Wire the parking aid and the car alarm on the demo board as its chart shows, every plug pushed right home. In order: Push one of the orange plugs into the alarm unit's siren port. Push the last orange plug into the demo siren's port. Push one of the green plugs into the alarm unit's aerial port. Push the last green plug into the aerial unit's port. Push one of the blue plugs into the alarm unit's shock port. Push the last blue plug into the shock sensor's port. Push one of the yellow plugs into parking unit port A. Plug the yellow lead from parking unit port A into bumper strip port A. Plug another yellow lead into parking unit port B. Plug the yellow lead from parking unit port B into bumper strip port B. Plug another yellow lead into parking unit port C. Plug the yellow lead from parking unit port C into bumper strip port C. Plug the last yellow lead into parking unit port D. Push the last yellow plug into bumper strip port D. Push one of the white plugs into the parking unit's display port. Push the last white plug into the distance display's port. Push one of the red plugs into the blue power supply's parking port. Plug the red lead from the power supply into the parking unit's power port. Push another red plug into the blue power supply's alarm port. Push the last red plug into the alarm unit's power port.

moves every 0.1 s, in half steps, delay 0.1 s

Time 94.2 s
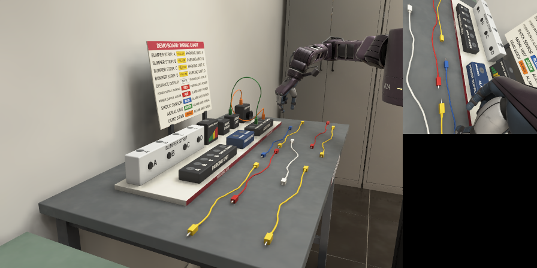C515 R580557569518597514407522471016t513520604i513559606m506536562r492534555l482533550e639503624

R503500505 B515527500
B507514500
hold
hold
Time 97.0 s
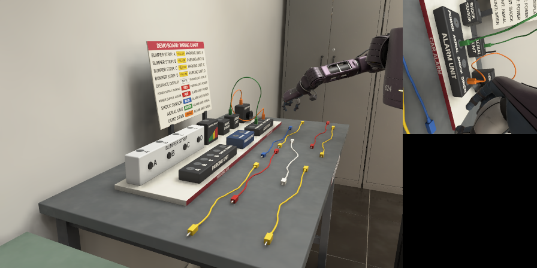C515 R600569631518581555404504526016t513520604i513559606m506536562r492534555l482533550e679514606

R513562551513516498500e482522505
R505560523509510499500
R500550506
R499530497
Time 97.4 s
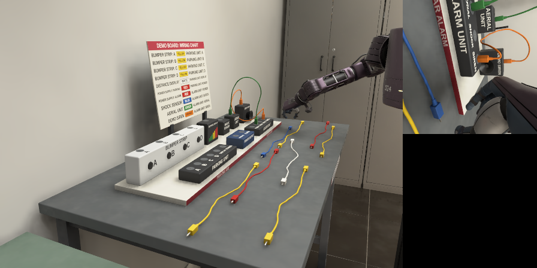C515 R603580641525577559407503536016t513520604i513559606m506536562r492534555l482533550e676518607

R499510497
hold
hold
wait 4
R497518491500510500500
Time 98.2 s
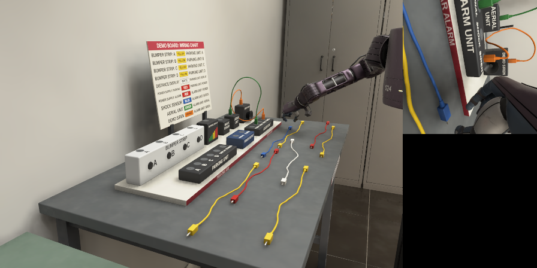C515 R603583641525577559407503536016t513520604i513559606m506536562r492534555l482533550e675519607

R494536487500520500500
R493540489e456502513
R496530494502506501500e462488513
R501516498e476486509
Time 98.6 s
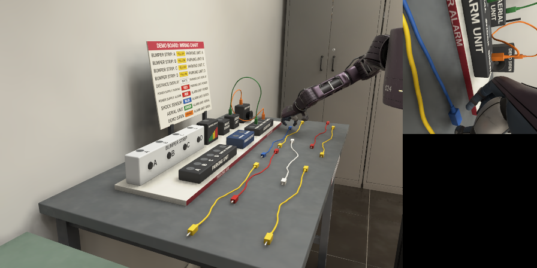C515 R602589639530577557410502544016t513520604i513559606m506536562r492534555l482533550e669520608

R501504498500500500500e491494503
Re500500500
hold
hold
